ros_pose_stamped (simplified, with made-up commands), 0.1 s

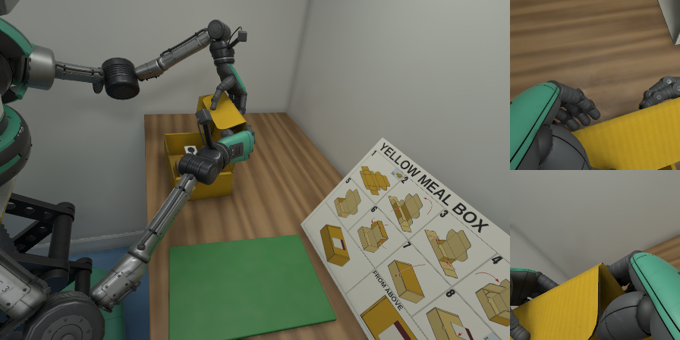R 595 10 988, 19 97 -18, 98 -18 8, 4, tips 21 44 121, 22 64 126, 5 62 125, -12 59 122, -28 61 110. L 596 88 997, -49 -49 -72, -83 2 55, 61, tips 16 -6 124, 21 -82 126, 4 -82 125, -13 -82 121, -27 -85 109. Base. Camera 337 -627 1350, 39 72 -58, 91 -38 13
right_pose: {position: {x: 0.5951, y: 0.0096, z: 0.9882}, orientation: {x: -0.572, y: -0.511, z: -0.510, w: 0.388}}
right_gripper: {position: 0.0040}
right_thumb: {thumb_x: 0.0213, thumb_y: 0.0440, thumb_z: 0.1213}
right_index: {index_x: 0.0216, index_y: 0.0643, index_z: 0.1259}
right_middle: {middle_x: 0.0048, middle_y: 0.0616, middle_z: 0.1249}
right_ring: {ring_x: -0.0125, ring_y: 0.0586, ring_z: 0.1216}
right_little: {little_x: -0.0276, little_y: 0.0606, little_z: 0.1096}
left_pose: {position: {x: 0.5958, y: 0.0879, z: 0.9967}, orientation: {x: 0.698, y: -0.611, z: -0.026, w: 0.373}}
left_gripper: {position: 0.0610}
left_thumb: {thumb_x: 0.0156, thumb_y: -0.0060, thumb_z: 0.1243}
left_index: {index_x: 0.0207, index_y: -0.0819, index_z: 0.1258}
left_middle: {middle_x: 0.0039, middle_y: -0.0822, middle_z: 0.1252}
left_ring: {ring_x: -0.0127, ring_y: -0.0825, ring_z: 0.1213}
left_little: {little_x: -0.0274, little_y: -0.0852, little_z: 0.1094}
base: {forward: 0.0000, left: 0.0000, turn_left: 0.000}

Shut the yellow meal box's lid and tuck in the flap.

right_pose: {position: {x: 0.5891, y: -0.0178, z: 0.9886}, orientation: {x: -0.562, y: -0.525, z: -0.517, w: 0.376}}
right_gripper: {position: 0.0062}
right_thumb: {thumb_x: 0.0203, thumb_y: 0.0420, thumb_z: 0.1213}
right_index: {index_x: 0.0220, index_y: 0.0645, index_z: 0.1255}
right_middle: {middle_x: 0.0048, middle_y: 0.0626, middle_z: 0.1249}
right_ring: {ring_x: -0.0124, ring_y: 0.0588, ring_z: 0.1216}
right_little: {little_x: -0.0276, little_y: 0.0626, little_z: 0.1096}
left_pose: {position: {x: 0.5978, y: 0.0894, z: 0.9949}, orientation: {x: 0.698, y: -0.612, z: -0.024, w: 0.371}}
left_gripper: {position: 0.0442}
left_thumb: {thumb_x: 0.0116, thumb_y: -0.0120, thumb_z: 0.1243}
left_index: {index_x: 0.0207, index_y: -0.0820, index_z: 0.1258}
left_middle: {middle_x: 0.0039, middle_y: -0.0832, middle_z: 0.1252}
left_ring: {ring_x: -0.0126, ring_y: -0.0826, ring_z: 0.1213}
